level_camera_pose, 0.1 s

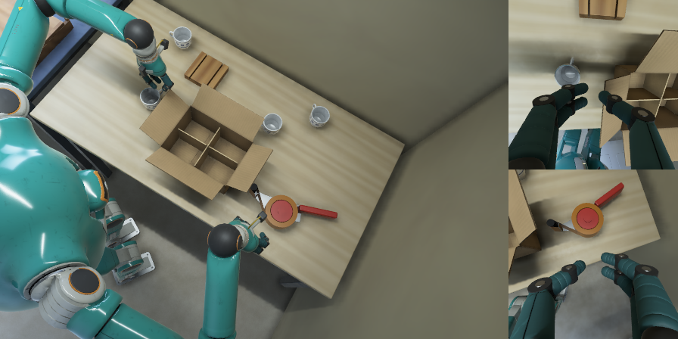R 108 1010 138, 36 91 19, 68 -11 -73, 22, tips 0 -20 146, 12 19 146, -12 19 146. L -184 1041 599, 9 100 -3, 85 -9 -52, 15, tips 0 16 146, 12 -15 147, -12 -16 146. Base. Camera 1991, 10 95 30, 99 -11 0
R527753285536591519568489427022t500500500i500500500m500500500 L454760400509600497585491448015t500500500i500500500m500500500 B500500500

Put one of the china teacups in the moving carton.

R527753285536591519568488427023 L450765404503600498597496474015
